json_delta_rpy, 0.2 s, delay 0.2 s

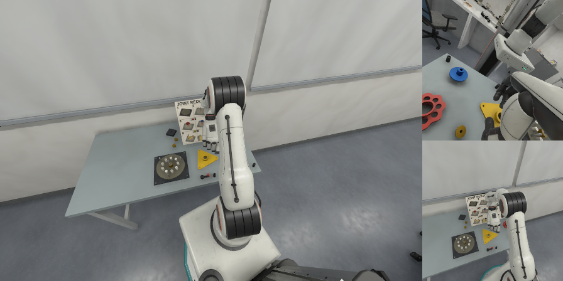R 476 -156 74, -3 2 -100, -93 37 3, 29, tips 22 31 158, 23 100 156, 9 62 105, -14 57 94, -30 55 84. Camera 10 120 804, 56 -30 -77, -47 -88 0

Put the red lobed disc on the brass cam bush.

{"arm": {"position": {"x": 0.1, "y": -44.7, "z": -7.9}, "rotation": {"roll": -0.1, "pitch": -0.3, "yaw": -6.0}, "grip": 0.20, "thumb": {"thumb_x": 0.7, "thumb_y": 1.0, "thumb_z": -2.4}}}
